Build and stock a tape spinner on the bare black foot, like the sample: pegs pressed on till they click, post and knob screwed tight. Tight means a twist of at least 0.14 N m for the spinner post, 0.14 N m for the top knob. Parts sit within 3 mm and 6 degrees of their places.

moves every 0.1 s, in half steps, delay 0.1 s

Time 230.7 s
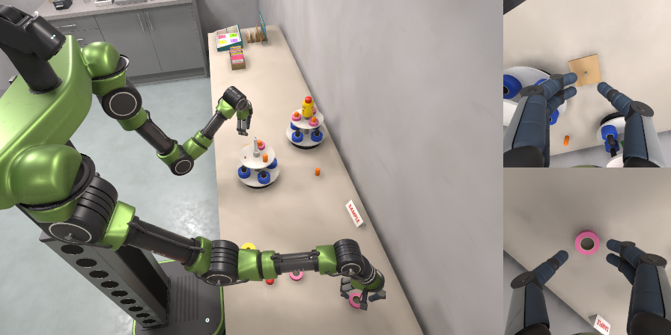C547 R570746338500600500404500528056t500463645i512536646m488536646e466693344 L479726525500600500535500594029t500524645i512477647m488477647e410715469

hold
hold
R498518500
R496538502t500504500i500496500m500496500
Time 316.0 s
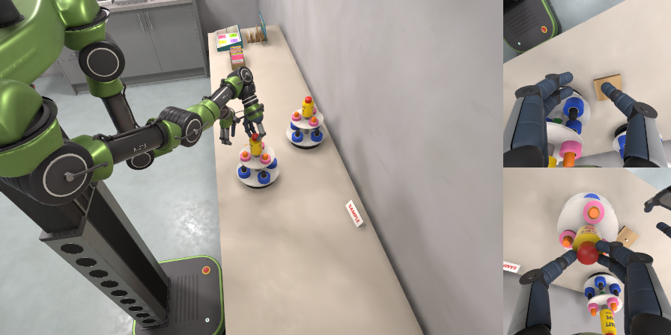C547 R492698481500600499437500577027t500477644i512521646m488521646e441633419 L461727512500600500536500593041t500530646i512471647m488472646e382685451

R498496496500400500500t500501501i500501500m500499500
R498498496500424498500
R498498496t500502501m500501500
R498500498500516500500t500501500i500498500m500498500
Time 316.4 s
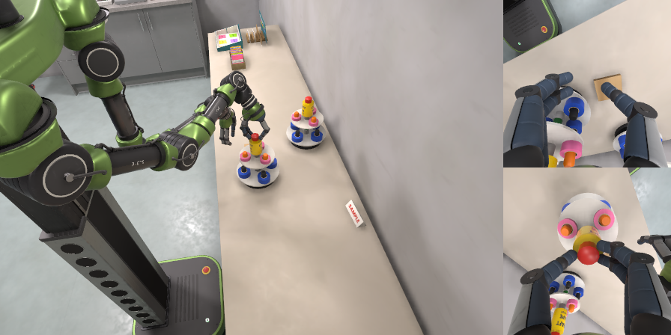C547 R492698481500600499406500534028t500477645i512522646m488522646e436648411 L461727512500600500536500593041t500530646i512471647m488472646e382685451

R498500498500564500500t500507497i500493498m500493498
R498498498500596500500i500493498
R498498496500600498500i500495499
R498496494500576498500t500506499i500495499
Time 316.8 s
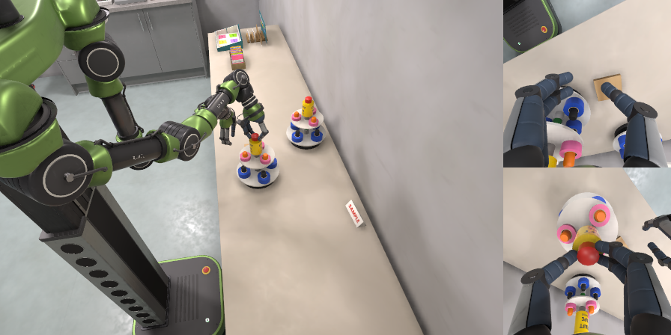C547 R492698481499600500425500566024t500479644i512520646m488520646e438642415 L461727512500600500536500593041t500530646i512471647m488472646e382685451

R498494494500546498500t500508498i500494498m500493498
R498494494500520500500t500510497i500492498m500492498
R498494496500508500500t500511496i500491497m500491497
Rt500513495i500489496m500489496
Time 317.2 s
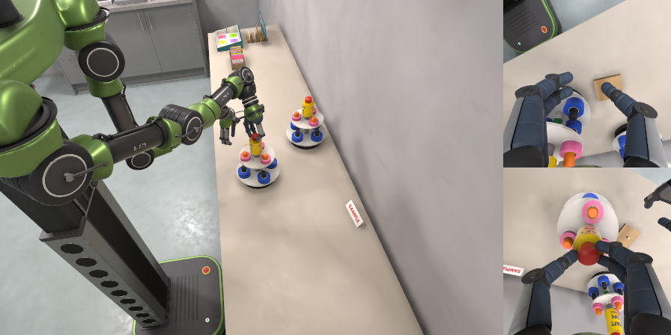C547 R492698480500600500446500584023t500480644i512520646m488520646e441631420 L461727512500600500536500593041t500530646i512471647m488472646e382685451

hold
Rt500512496i500489497
Rt500509497i500492498m500492498
Rt500503499i500497499m500497499
R498494498500496500500t500499500i500501500m500501500
R498494498500470500500t500498500i500502500m500502500
R498496498500440500500i500502500m500502500
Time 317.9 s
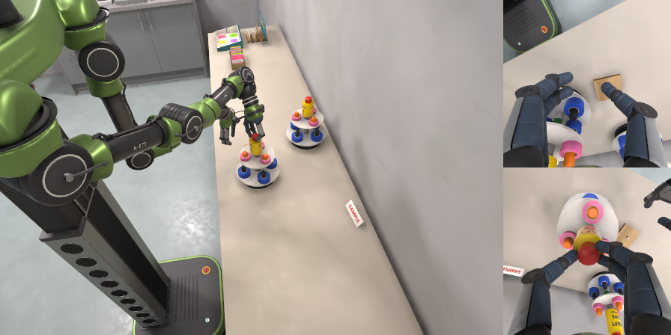C547 R492698481500600499446500584025t500479644i512520646m488521646e442630420 L461727512500600500536500593041t500530646i512471647m488472646e382685451

R496500496500418500500
R496500494500416500500t500498501i500501500m500498500
R498500494500436498500t500504499i500496499m500496499
R498498496500466498500t500510497i500491498m500491498
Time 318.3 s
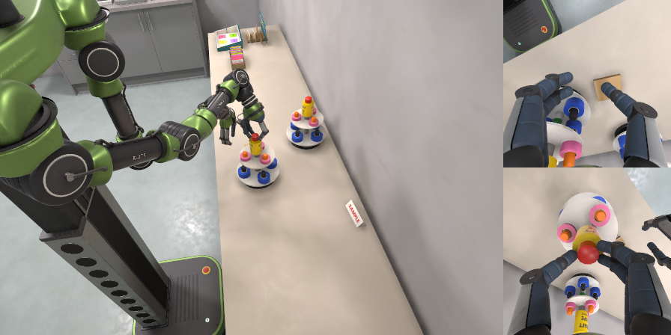C547 R492698481499600499416500554028t500477644i512523646m488522646e437644414 L461727512500600500536500593041t500530646i512471647m488472646e382685451

R498500498500512500500t500515494i500487496m500488496
R498498498500554500500t500513495m500488496
R498498496500580500500t500511497i500491497m500490497
R496496496500586500500t500512496i500490497m500488496
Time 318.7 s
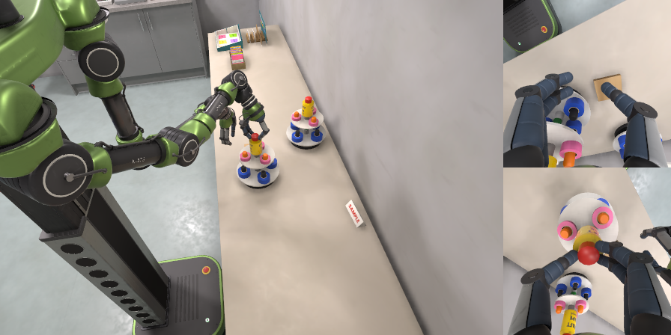C547 R492698481500600499415500553023t500480643i512520645m488520646e437644414 L461727512500600500536500593041t500530646i512471647m488472646e382685451

R496496496500566500500t500513496i500489497
R498496496500542500500i500490497
R498496496500520500500
hold
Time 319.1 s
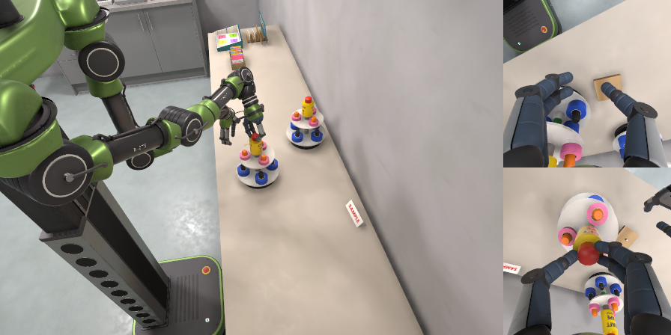C547 R492698481499600499444500583023t500480644i512519646m488520646e441631420 L461727512500600500536500593041t500530646i512471647m488472646e382685451

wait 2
Rt500507498i500495499m500493498
Rt500499500i500499500m500499500
Rt500499500i500501500m500501500
R498494496t500498500i500503500m500503500
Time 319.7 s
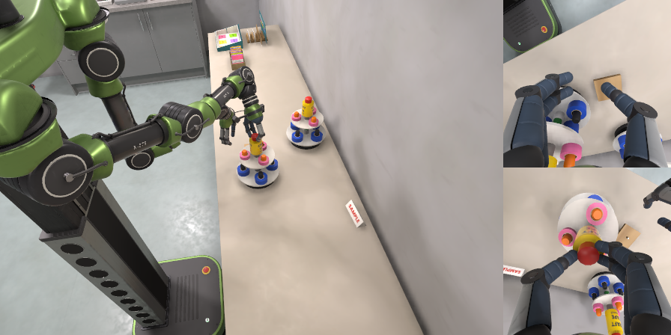C547 R492698481499600499446500584025t500478644i512520646m488521646e442629420 L461727512500600500536500593041t500530646i512471647m488472646e382685451

R498474496t500497500i500504500m500504500
R496452494t500491501i500509500m500509500
R493448489500494500500t500490501i500511500m500509500
R489458483500486500500i500508500m500507500
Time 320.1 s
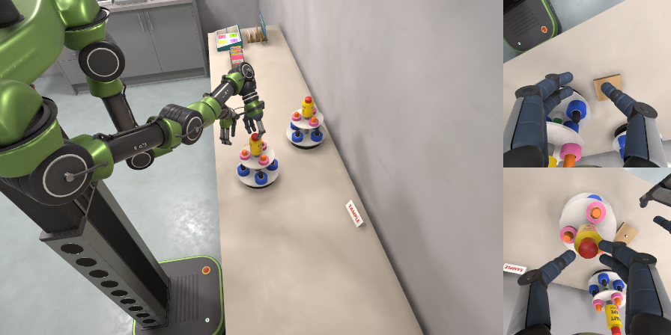C547 R492693481499600500447500585038t500472645i512527646m488527646e442631420 L462727512500600500536500593041t500530646i512471647m488472646e382685451

R484474475500474500500
R480486467500464500500
R479494460500458500500m500501500
R477496458500454500500
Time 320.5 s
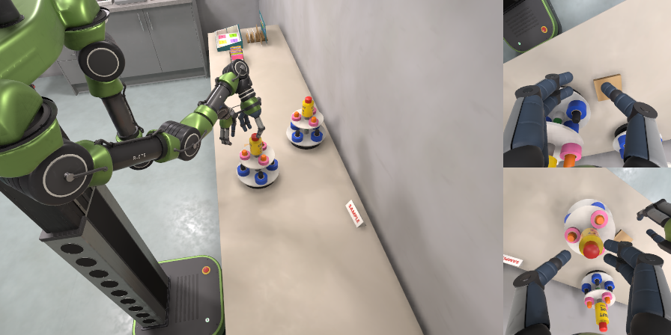C547 R490689476499600500433500574048t500467645i512532646m488532646e438642415 L461727512500600500536500593041t500530646i512471647m488472646e382685451

R475496458500454500500t500499500
R473494456500454500500
R470494446500454498500
R464494435500456500500
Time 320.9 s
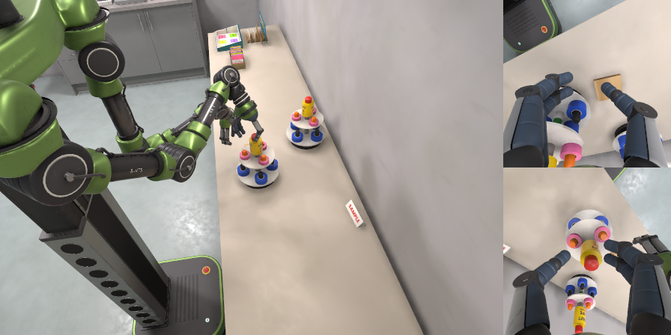C547 R485688469499600500415500552049t500466645i512532646m488532646e433655406 L461727512500600500536500593041t500530646i512471647m488472646e382685451

R457494427500460500500
R455492425500464500500
R462494435498472500500
R473494452498482500500
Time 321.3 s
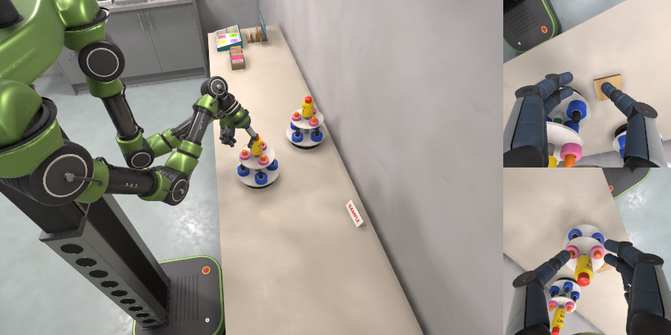C547 R478687457500600500404500530049t500466645i512532646m488532646e426667394 L461727512500600500536500593041t500530646i512471647m488472646e382685451

R484496473
R493498487500496500500
hold
R498500498500500500500
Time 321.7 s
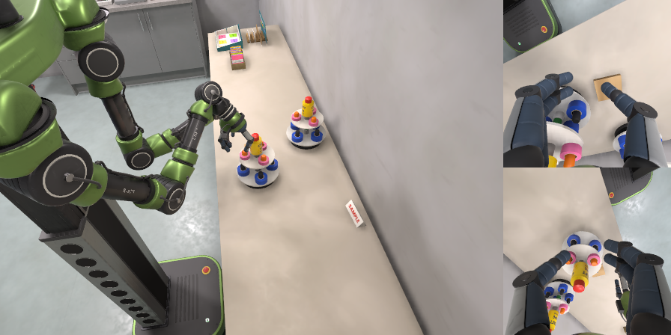C547 R476686452500600499403500524049t500466645i512532646m488532646e424671389 L461727512500600500536500593041t500530646i512471647m488472646e382685451

hold
hold
hold
R498498498
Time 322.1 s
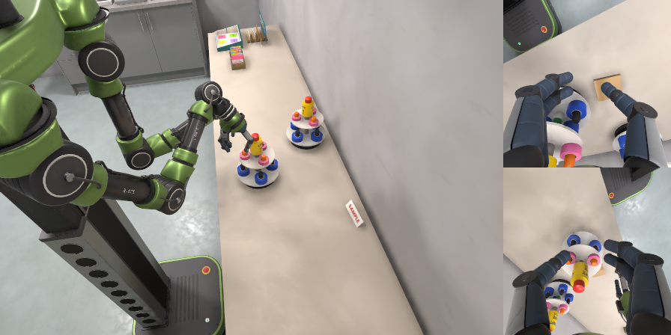C547 R476687452500600499403500524049t500466645i512532646m488532646e424671389 L461727512500600500536500593041t500530646i512471647m488472646e382685451

hold
hold
hold
hold
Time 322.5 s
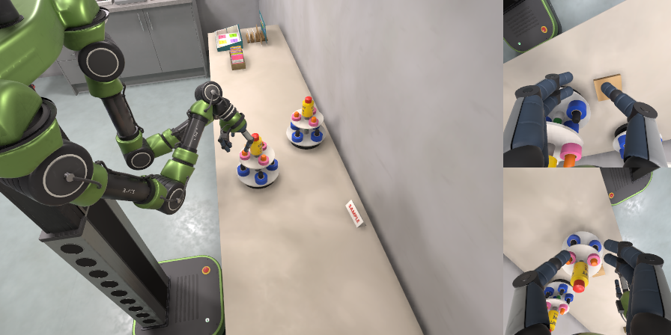C547 R476687452500600499403500524049t500466645i512532646m488532646e424671389 L461727512500600500536500593041t500530646i512471647m488472646e382685451

done
